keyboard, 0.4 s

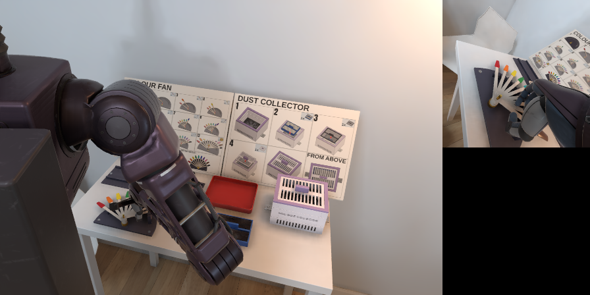R -213 690 687, -3 100 0, -38 -1 92, 7, tips 15 24 91, 15 52 92, 5 36 55, -8 34 50, -18 32 46. Base. Camera 722, 3 55 84, 100 -5 0

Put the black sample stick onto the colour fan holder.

> r10 w1 q1 thumb 0 1 0 middle 0 0 4 ring 0 0 1
